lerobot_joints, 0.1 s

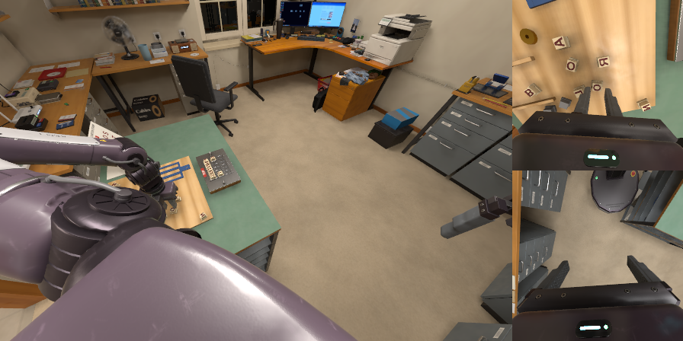R joints -17 139 44 121 -75 47 154, 385 -218 380, 0 0 -100, 0 100 0, 110. L joints 46 119 -90 121 -45 -2 -45, 185 508 62, 1 1 -100, 69 -72 0, 26. Torso joints 834. Base. Head 35 50. Camera 114 45 661, 53 37 -77, 57 -82 0
{"right_j1.pos": -17.0, "right_j2.pos": 139.0, "right_j3.pos": 43.7, "right_j4.pos": 120.6, "right_j5.pos": -74.9, "right_j6.pos": 47.3, "right_j7.pos": 153.9, "right_grip.pos": 100, "left_j1.pos": 46.0, "left_j2.pos": 119.3, "left_j3.pos": -90.2, "left_j4.pos": 121.1, "left_j5.pos": -45.5, "left_j6.pos": -1.8, "left_j7.pos": -45.2, "left_grip.pos": 24, "t1.pos": 834.4, "forward.pos": 0.0, "left.pos": 0.0, "turn_left.pos": 0.0, "pan.pos": 35.1, "tilt.pos": 50.0}

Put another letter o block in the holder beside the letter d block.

{"right_j1.pos": -17.0, "right_j2.pos": 138.9, "right_j3.pos": 43.7, "right_j4.pos": 120.7, "right_j5.pos": -75.0, "right_j6.pos": 47.2, "right_j7.pos": 153.9, "right_grip.pos": 100, "left_j1.pos": 45.8, "left_j2.pos": 118.9, "left_j3.pos": -91.0, "left_j4.pos": 120.8, "left_j5.pos": -44.6, "left_j6.pos": -2.0, "left_j7.pos": -45.4, "left_grip.pos": 24, "t1.pos": 834.4, "forward.pos": 0.0, "left.pos": 0.0, "turn_left.pos": 0.0, "pan.pos": 35.0, "tilt.pos": 50.0}
